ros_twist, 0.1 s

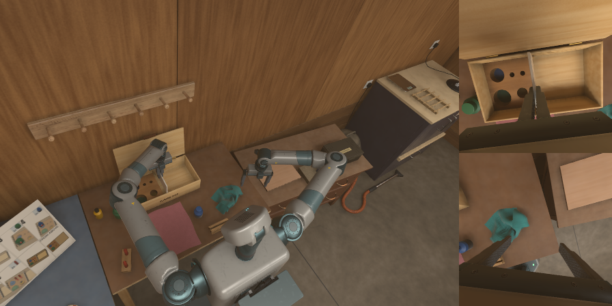R 440 -405 161, 0 0 -100, -45 -89 0, 128. L 737 38 137, 3 0 -100, 0 -100 0, 5. Base. Camera -151 355 1537, 47 -42 -77, -51 -85 14

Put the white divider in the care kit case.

right_twist: {linear: {x: -0.001, y: -0.003, z: -0.001}, angular: {x: 0.00, y: 0.00, z: 0.00}}
right_gripper: {position: 0.128}
left_twist: {linear: {x: 0.005, y: -0.001, z: -0.023}, angular: {x: 0.00, y: 0.04, z: 0.00}}
left_gripper: {position: 0.000}
cmd_vel: {linear: {x: 0.000, y: 0.000}, angular: {z: 0.00}}
